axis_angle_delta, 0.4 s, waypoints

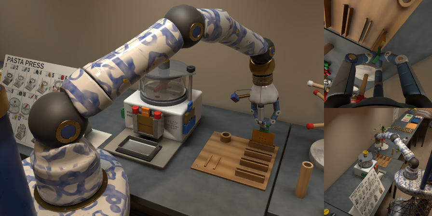R 515 -443 99, -4 -16 -99, 97 -23 0, 2, tips 0 -13 144, 5 5 142, -5 5 142. Base. Camera -419 -327 654, 85 21 -48, 23 -97 -2

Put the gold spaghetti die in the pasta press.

position: 0.0 0.0 1.1; gripper: 2.1; thumb: 0.0 2.5 -1.6; index: -2.5 -1.6 -2.3; middle: 2.4 -1.6 -2.2
base: 0.0 0.0 0.0
